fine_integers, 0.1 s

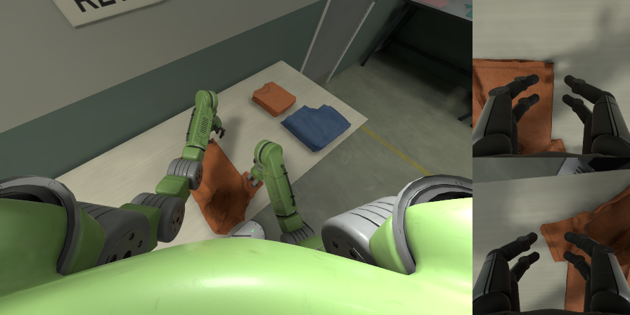R 348 -109 70, 0 0 -100, -57 82 0, 42, tips 19 -29 147, 18 29 147, -18 29 147, -18 -29 147. L 588 119 71, 0 0 -100, 57 -82 0, 40, tips 18 28 147, 18 -28 147, -18 -28 147, -18 28 147. Base. Head 0 63. Camera 97 -1 786, 45 0 -89, 0 -100 0
34812,-10852,6989,9366,-29950,-25,4174,1880,-2900,14681,1842,2874,14665,-1842,2912,14701,-1842,-2879,14684,58754,11901,7101,29987,9366,37,3953,1847,2788,14670,1842,-2765,14676,-1842,-2791,14665,-1842,2766,14673,0,0,0,-12,10985

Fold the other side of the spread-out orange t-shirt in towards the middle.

34770,-10766,6683,9378,-29961,-6,4138,1880,-2909,14679,1842,2940,14662,-1842,2926,14697,-1842,-2945,14682,58749,11891,6809,29975,9365,51,3970,1847,2847,14668,1842,-2774,14670,-1842,-2764,14658,-1842,2776,14667,7,-2,-2,-11,10981
